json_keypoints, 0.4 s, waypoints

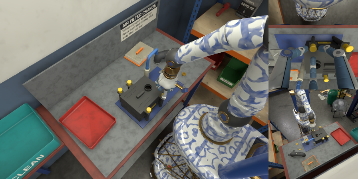R 349 24 997, 0 0 -100, 50 87 0, 34, tips 0 -25 147, 22 12 147, -22 12 147. Base. Camera 160 459 1725, 36 -39 -85, -73 -69 1
{"arm": {"points": [348.9, 23.7, 1117.3, 336.0, 0.5, 997.3, 362.7, 47.0, 997.4], "thumb": [0.0, -24.8, 146.9], "index": [21.5, 12.5, 146.6], "middle": [-21.6, 12.3, 146.8]}, "base": [0.0, 0.0, 0.000]}

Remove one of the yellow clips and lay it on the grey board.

{"arm": {"points": [347.9, 23.2, 1091.8, 335.1, -0.2, 971.8, 362.0, 46.7, 971.9], "thumb": [0.0, -24.9, 146.9], "index": [21.2, 12.8, 146.8], "middle": [-21.9, 12.4, 146.9]}, "base": [0.0, -0.1, 0.000]}
